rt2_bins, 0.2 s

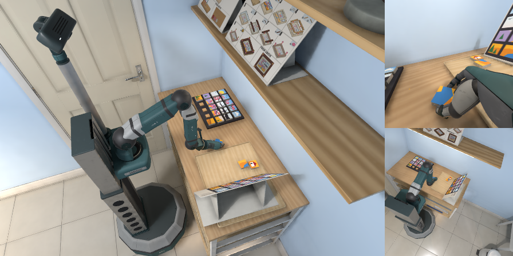R 587 26 14, 50 51 -70, 71 -70 0, 30, tips 15 15 124, 15 77 125, 7 44 74. Base. Camera 178 -784 1227, 19 62 -76, 93 -35 -6

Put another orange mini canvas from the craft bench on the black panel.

0 128 130 128 127 130 130 215 128 129 128 128 128 128 128 128 127 128 128 128
